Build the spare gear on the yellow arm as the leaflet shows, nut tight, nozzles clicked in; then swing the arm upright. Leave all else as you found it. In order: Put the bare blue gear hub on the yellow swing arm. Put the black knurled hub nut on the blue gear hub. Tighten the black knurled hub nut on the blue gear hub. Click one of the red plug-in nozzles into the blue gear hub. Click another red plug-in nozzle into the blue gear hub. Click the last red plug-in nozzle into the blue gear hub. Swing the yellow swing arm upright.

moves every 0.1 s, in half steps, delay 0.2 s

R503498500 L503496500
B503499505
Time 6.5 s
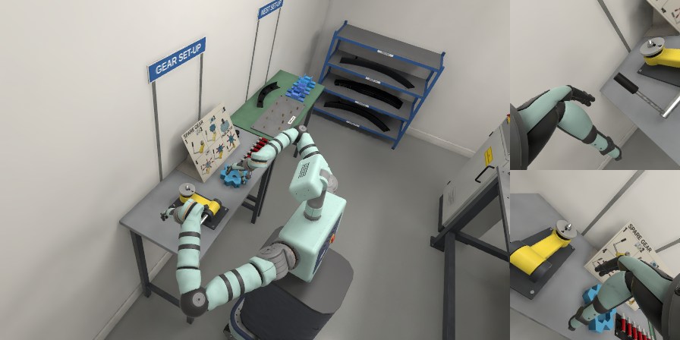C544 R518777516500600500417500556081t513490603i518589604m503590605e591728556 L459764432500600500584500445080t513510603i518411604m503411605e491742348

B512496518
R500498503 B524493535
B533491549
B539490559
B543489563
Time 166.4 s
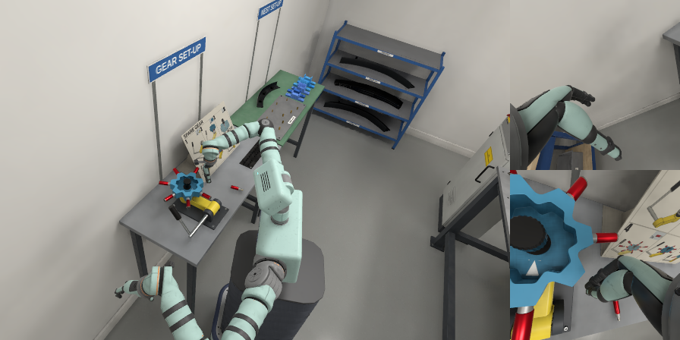C544 R485793522523582448473557577000t512536604i518543606m504544605e547727559 L441764358500600500599500488080t513510603i518411604m503411605e513741302

hold
hold
hold
R506496502502510501500t501501499i500498499
R512496504504526501500t500494501i500505501m500506501
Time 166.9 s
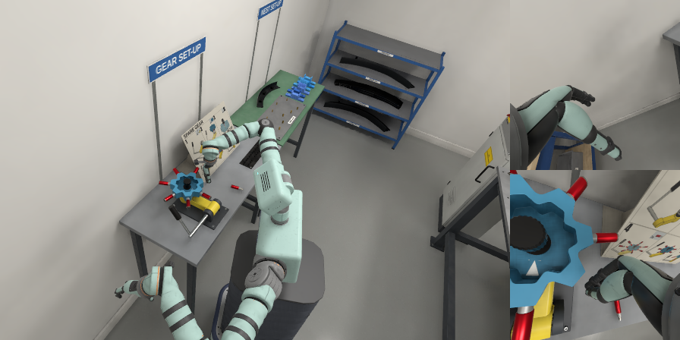C544 R485793522523582448473557577000t512536604i518543606m504544605e547727559 L441764358500600500599500488080t513510603i518411604m503411605e513741302

R521494508508546503500t500485501i501515501m500513501
R531492512510566502500t500482501i501519501m500516501
R535492512513580499500i499514499m500512500
R535494512514586498500t501493500
R535496512513588495500
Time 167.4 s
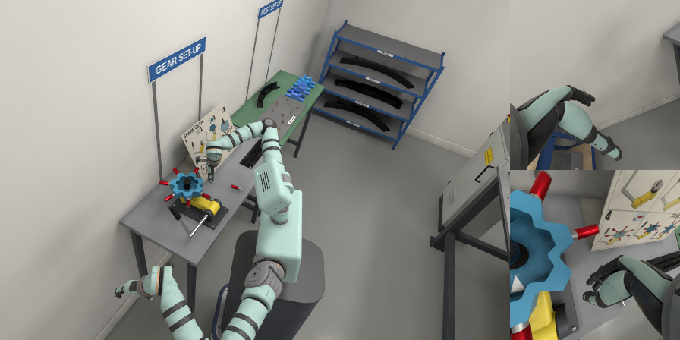C544 R488793524504585447500553585018t512524605i519554607m504555606e552727559 L441764358500600500599500488080t513510603i518411604m503411605e513741302

R535496512513590492500
R535496512512590489500
R534498511511588488500
R532500510509588487500
R532500510506588485500
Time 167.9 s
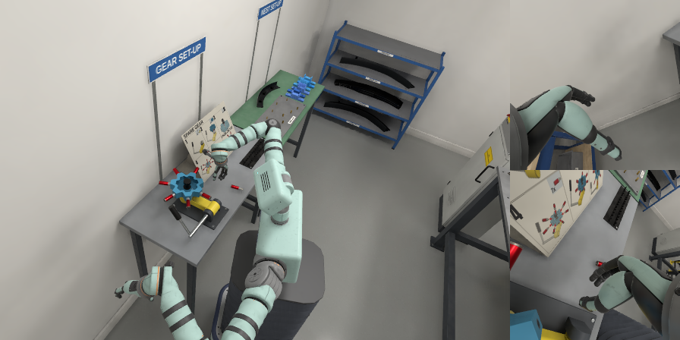C544 R496792528471591471568541560032t513517605i518562605m504561605e556726559 L441764358500600500599500488080t513510603i518411604m503411605e512741302

R531502512503588485500
R530506513500588486500
R530508513499590484500
R530508513496588485500
R529510515493588485500
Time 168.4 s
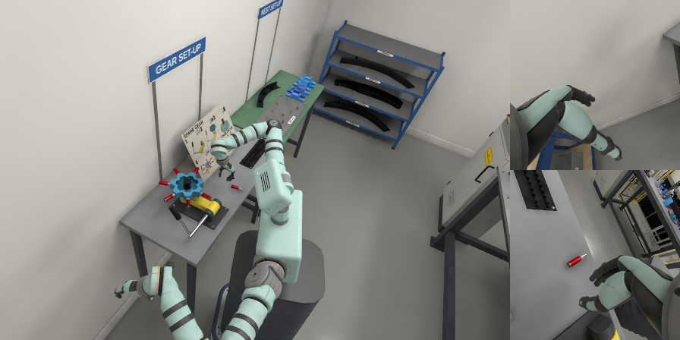C544 R505794533474596503594526479032t513517605i518562605m504561605e559727560 L441764358500600500599500488080t513510603i518411604m503411605e512741302

R529512515492588487500
R530514516490588490500e548498494
R530514516489588492500e555500492
R530520516487588494500
R529526518486586495500
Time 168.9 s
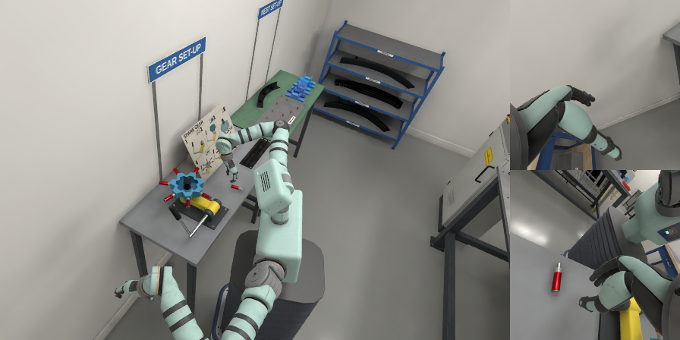C544 R514798537493599510547512413032t513517605i518562605m504561605e572726558 L441764358500600500599500488080t513510603i518411604m503411605e513741302

R526534516487574498500
R522540510490558500500
R515538506494536501500
R508532503499514502500
R503518500
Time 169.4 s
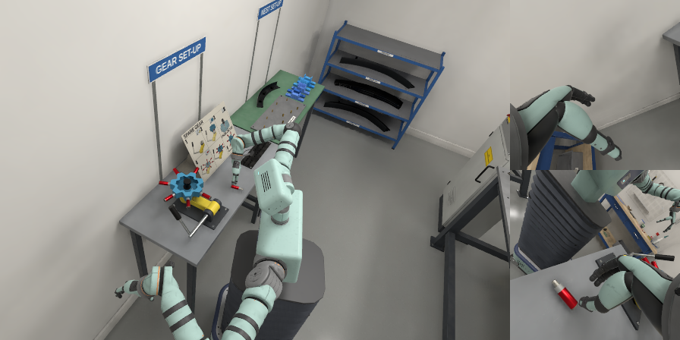C544 R520807541501600501484501401032t513517605i518562605m504561605e582725555 L441764358500600500599500488080t513510603i518411604m503411605e512741302

hold
R501496498500500500500
R503496500
R503498500
R504506501
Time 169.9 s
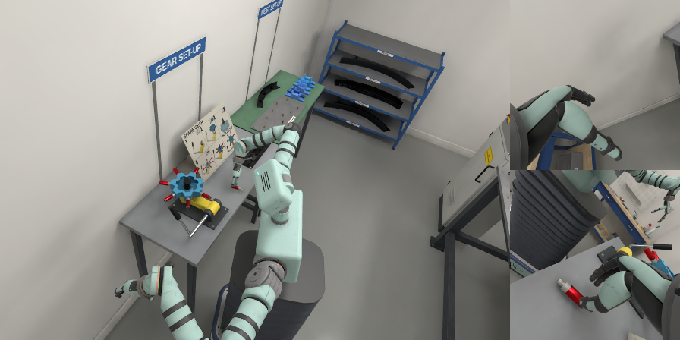C544 R521811541500600500477500403032t513517605i518562605m504561605e581725556 L441764359500600500599500488080t513510603i518411604m503411605e512741302

R505518503
R507530505e490510508
R508536503502502501500
R506530502
R504522501
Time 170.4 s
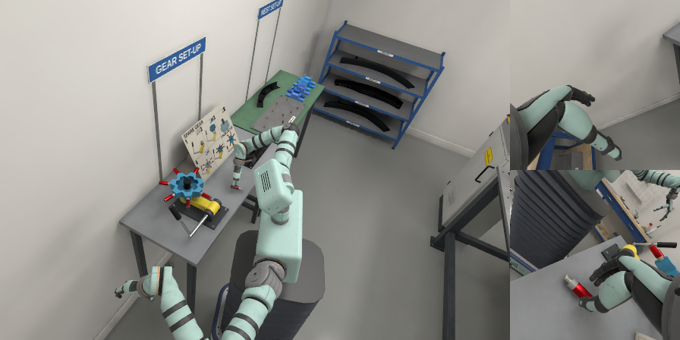C544 R522817542500600500477500403032t513517605i518562605m504561605e579726557 L441764358500600500599500488080t513510603i518411604m503411605e512741302

R503510500
hold
hold
Rt500504500i500497500m500497500
Rt500506500i500495500m500495500
Rt500506500i500495500m500495500
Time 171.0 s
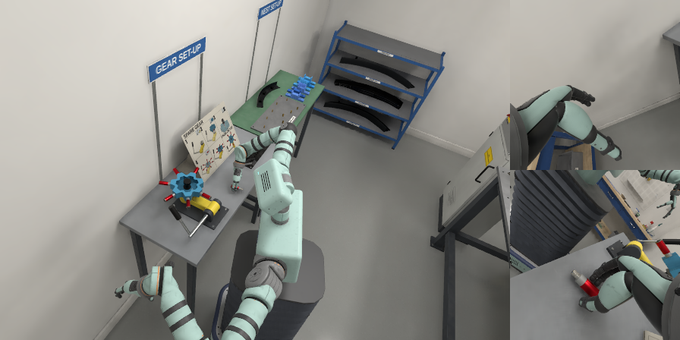C544 R522821542500600500476500403032t513517605i518561605m504561605e577727558 L441764359500600500599500488080t513510603i518411604m503411605e512741302

Rt500506500i500495500m500495500
Rt500505500i500495500m500495500
Rt500505500i500495500m500495500
Rt500500499i500495500m500499500
Rt500507498i500497499m500498499
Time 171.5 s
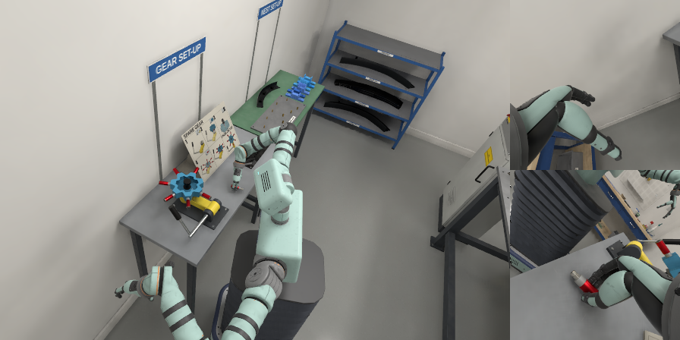C544 R522821542500600500476500403016t513525605i518554606m504554606e577727558 L441764359500600500599500488080t513510603i518411604m503411605e512741302

Rt501517494i499491496m500495497
Rt503526490i499486494m500492496
R501494498t503526489i499485494m500492496
R501482498t503525490m500492497
R501468498500498500500
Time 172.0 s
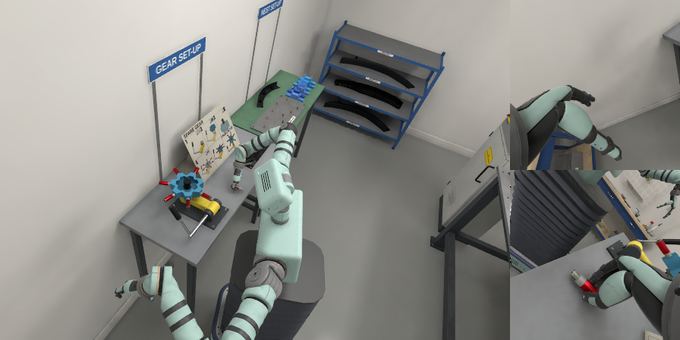C544 R522821542500600500477500403013t513527604i517553605m504553605e577727558 L441764359500600500599500488080t513510603i518411604m503411605e512741302

R500456497500486500500
R495450494503472500500
R489454492508454499500
R484462489510438500500
R483468486512430501500
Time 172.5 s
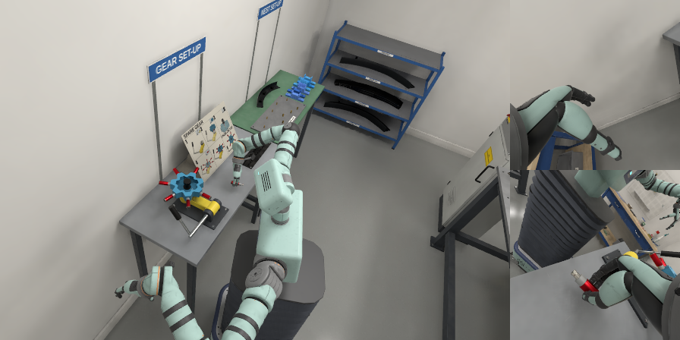C544 R521811542500600502492502400013t513527604i517553605m503553605e579726556 L441764358500600500599500488080t513510603i518411604m503411605e512741302

R483472486512426501500
R485474487512426504500
R485474487511426505500
R485474487510426507500
R485476487509426509500
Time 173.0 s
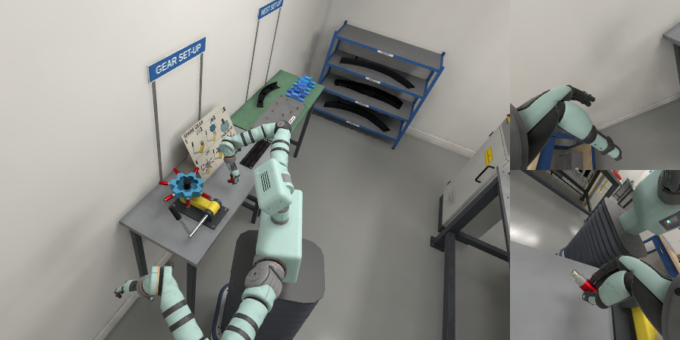C544 R515803538491599512562515423013t513527604i517553605m503553605e567726559 L441764359500600500599500488080t513510603i518411604m503411605e512741302

R484476489508426510500
R484478489505426511500
R484480489505426511500
R484480491504426512500
R484480491501426513500t502524490
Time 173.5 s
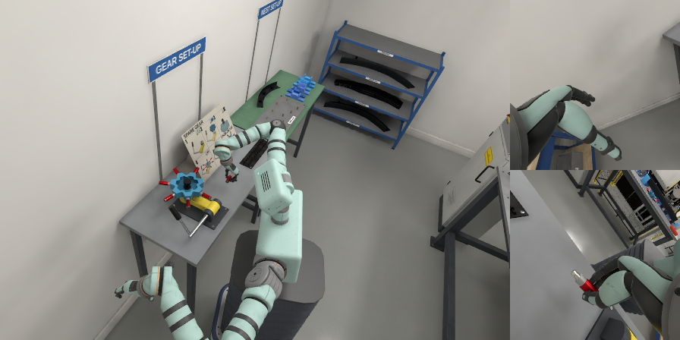C544 R510798535476597506594525477013t513527604i517553605m503553605e562726559 L441764358500600500599500488080t513510603i518411604m503411605e512741302

R484482491499426512500
R484484491498426510500
R484486491495426511500
R481486492493426510500
R481488492493426510500
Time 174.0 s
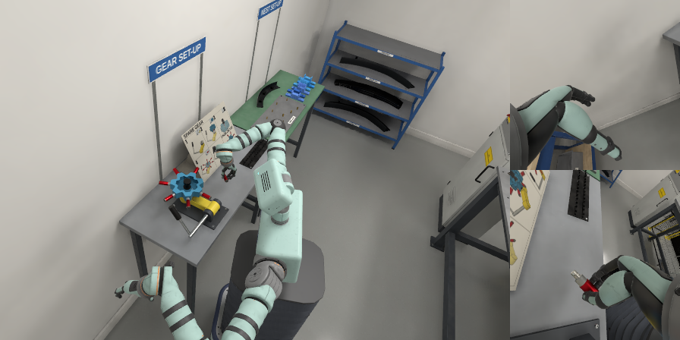C544 R504793532468593482579537549013t513527604i517553605m503553605e563725559 L441764358500600500599500488080t513510603i518411604m503411605e512741302

R480488493490426510500
R480488493490428508500
R480490491489426505500
R478492490489426505500
R477494491488426504500
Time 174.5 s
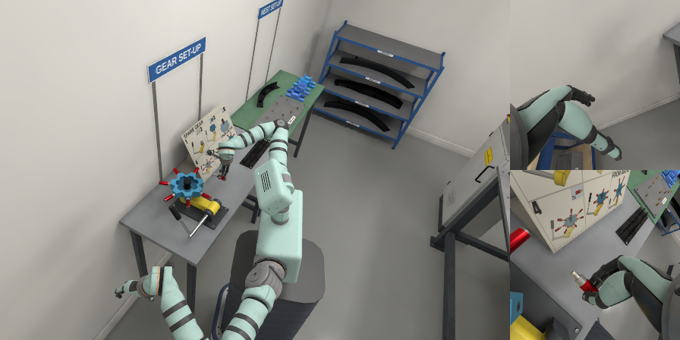C544 R499790529485588455526547584013t513527604i517553605m503553605e565725559 L441764358500600500599500488080t513510603i518411604m503411605e512741302

R475496490487428501500
R475500487488436499500
R473504486490446500500
R475510487494464501500
R481514489497484500500e468502500
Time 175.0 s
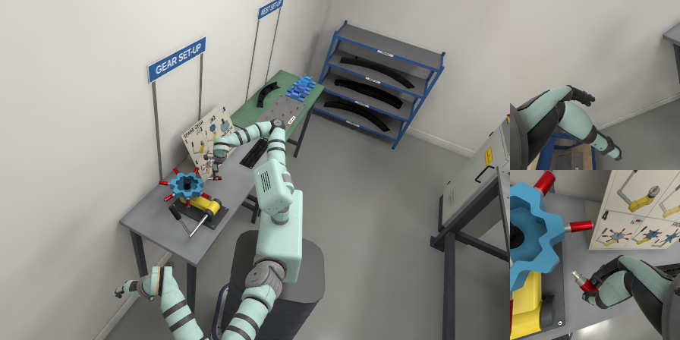C544 R492790525517582446472557578013t513527604i517553605m503553605e559726559 L441764358500600500599500488080t513510603i518411604m503411605e512741302

R492508494500494500500
hold
R503498500
hold
hold
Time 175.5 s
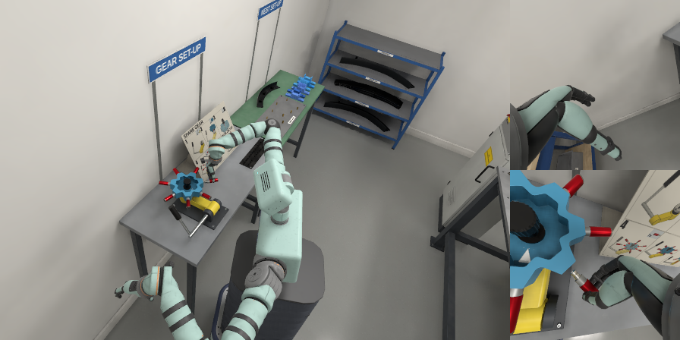C544 R489793524522582447466557575013t513527604i517553605m503553605e555726559 L441764358500600500599500488080t513510603i518411604m503411605e513741302

R497498498500498500500
R492496497
R491496496500498500500
R489498495
R489498495
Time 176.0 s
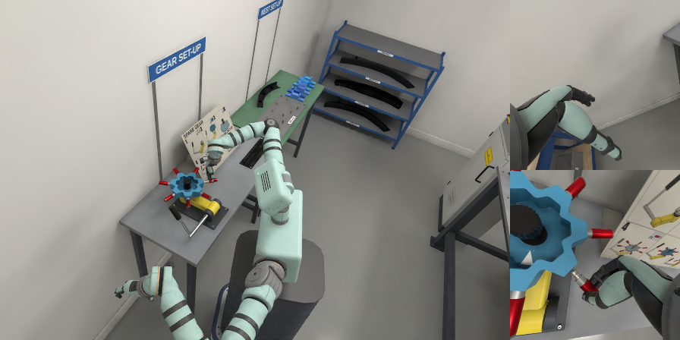C544 R488793523523582447465557574013t513527604i517553605m503553605e553727559 L441764358500600500599500488080t513510603i518411604m503411605e513741302

R490496493
R490496493
R489496495
hold
hold
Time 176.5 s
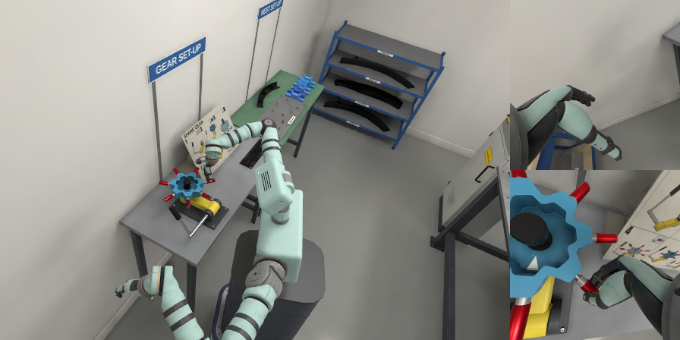C544 R485793522523582447465557574013t511527604i517553605m503553605e550727559 L442763359500600500599500488080t513510603i518411604m503411605e512741302

hold
R500496497t503518493i500488496m500493497
R502496497t501506498i500496499m500498499
Rt500499500i500501500m500501500
R503496500t500499500i500501500m500501500
R504496501t500498500i500502500m500502500
R507498500t500498500i500502500m500502500
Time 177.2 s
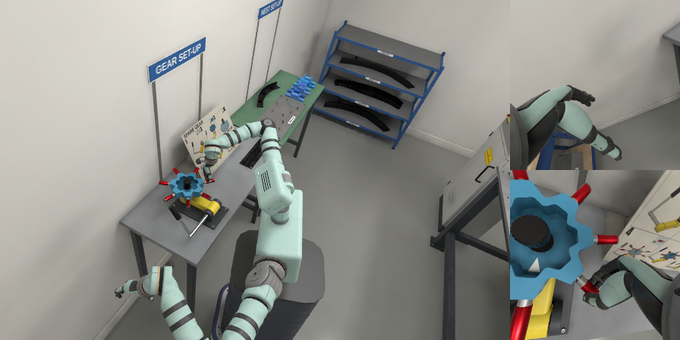C544 R485793522523582448465557574017t511525604i516555605m503555605e550727559 L441764358500600500599500488080t513510603i518411604m503411605e512741302

R517498504t500494500i500505500m500505500
R526498511t501493500i501506500m500505500
R540496516501502498500
R547496516t502497500i501502500
R541492504501502498500t501499500
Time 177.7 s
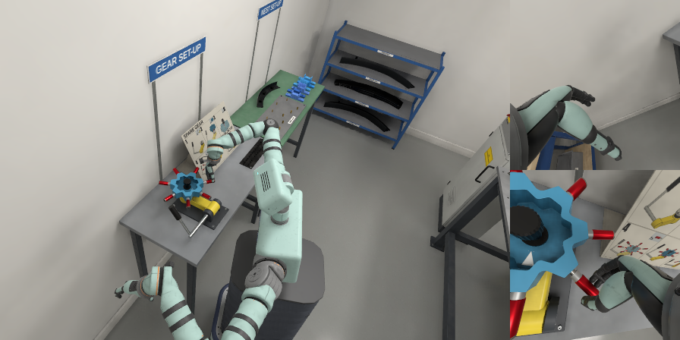C544 R489793524523582448465557574028t511519604i517560605m503560605e554727559 L441764358500600500599500488080t513510603i518411604m503411605e513741302

R530488489
R514488480
R502488480
R493490485498500499500
R488492489
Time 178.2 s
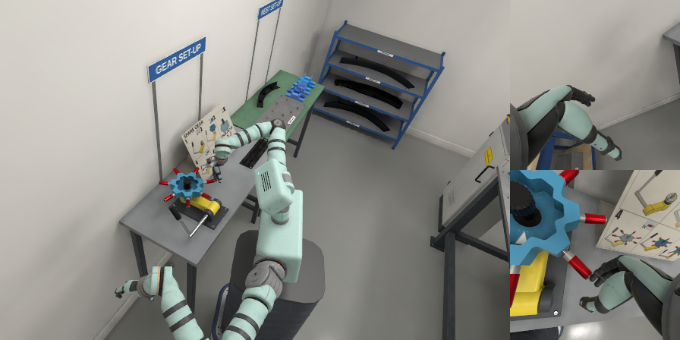C544 R496791522523582448466557575031t512518604i518561605m503561605e561725559 L441764358500600500599500488080t513510603i518411604m503411605e512741302

R484492491
R482494490
R481494489i503499500
R481496489i504498500
hold
